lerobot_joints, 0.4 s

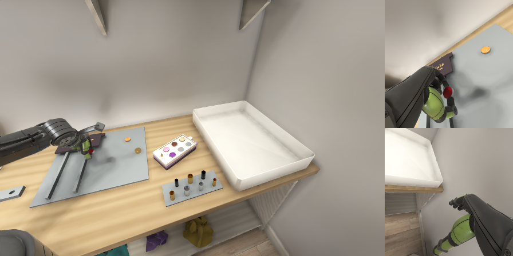R joints 90 82 -61 133 -99 87 -130, 377 -303 243, 0 0 -100, 100 0 0, 96, tips 15 -12 123, 21 106 124, 4 106 125, -13 107 122, -28 104 102. L joints 87 103 -100 106 53 -59 67, 353 604 59, -1 0 -100, -65 -76 1, 13, tips 17 -27 107, 18 -65 108, 6 -44 65, -9 -40 58, -21 -40 53. Torso joints 342. Base. Camera 99 34 544, 73 31 -61, 39 -92 0
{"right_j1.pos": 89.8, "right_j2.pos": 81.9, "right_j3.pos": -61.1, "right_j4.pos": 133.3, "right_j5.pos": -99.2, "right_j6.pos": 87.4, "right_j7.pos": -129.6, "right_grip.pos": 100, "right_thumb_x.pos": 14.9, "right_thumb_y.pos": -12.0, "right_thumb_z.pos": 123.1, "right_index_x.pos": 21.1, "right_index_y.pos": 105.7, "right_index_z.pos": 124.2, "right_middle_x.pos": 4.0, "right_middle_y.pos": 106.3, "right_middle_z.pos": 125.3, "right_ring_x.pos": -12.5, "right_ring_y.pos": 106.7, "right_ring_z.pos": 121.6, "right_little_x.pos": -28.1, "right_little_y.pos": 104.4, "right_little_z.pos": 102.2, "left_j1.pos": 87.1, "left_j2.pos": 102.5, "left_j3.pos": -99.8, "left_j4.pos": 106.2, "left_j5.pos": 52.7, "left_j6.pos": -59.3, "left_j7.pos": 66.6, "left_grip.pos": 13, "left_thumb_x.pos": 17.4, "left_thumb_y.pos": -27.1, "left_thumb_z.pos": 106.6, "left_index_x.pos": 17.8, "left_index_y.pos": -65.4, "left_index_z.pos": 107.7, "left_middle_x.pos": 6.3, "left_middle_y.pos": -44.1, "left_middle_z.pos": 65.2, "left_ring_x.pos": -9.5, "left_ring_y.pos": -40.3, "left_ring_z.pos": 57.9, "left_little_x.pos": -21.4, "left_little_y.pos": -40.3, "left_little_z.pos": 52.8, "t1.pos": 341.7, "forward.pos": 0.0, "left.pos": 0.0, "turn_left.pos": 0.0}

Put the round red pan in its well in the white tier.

{"right_j1.pos": 89.7, "right_j2.pos": 82.0, "right_j3.pos": -61.2, "right_j4.pos": 133.4, "right_j5.pos": -99.3, "right_j6.pos": 87.3, "right_j7.pos": -129.6, "right_grip.pos": 100, "right_thumb_x.pos": 14.9, "right_thumb_y.pos": -12.0, "right_thumb_z.pos": 123.1, "right_index_x.pos": 21.1, "right_index_y.pos": 105.6, "right_index_z.pos": 124.2, "right_middle_x.pos": 3.9, "right_middle_y.pos": 106.3, "right_middle_z.pos": 125.3, "right_ring_x.pos": -12.6, "right_ring_y.pos": 106.7, "right_ring_z.pos": 121.6, "right_little_x.pos": -28.2, "right_little_y.pos": 104.3, "right_little_z.pos": 102.2, "left_j1.pos": 85.8, "left_j2.pos": 86.3, "left_j3.pos": -98.0, "left_j4.pos": 110.6, "left_j5.pos": 48.2, "left_j6.pos": -73.0, "left_j7.pos": 84.9, "left_grip.pos": 0, "left_thumb_x.pos": 18.0, "left_thumb_y.pos": -30.5, "left_thumb_z.pos": 104.8, "left_index_x.pos": 18.5, "left_index_y.pos": -60.4, "left_index_z.pos": 106.0, "left_middle_x.pos": 6.3, "left_middle_y.pos": -44.6, "left_middle_z.pos": 62.5, "left_ring_x.pos": -10.0, "left_ring_y.pos": -41.3, "left_ring_z.pos": 56.4, "left_little_x.pos": -21.2, "left_little_y.pos": -40.8, "left_little_z.pos": 51.7, "t1.pos": 342.0, "forward.pos": -0.1, "left.pos": 0.1, "turn_left.pos": 0.0}
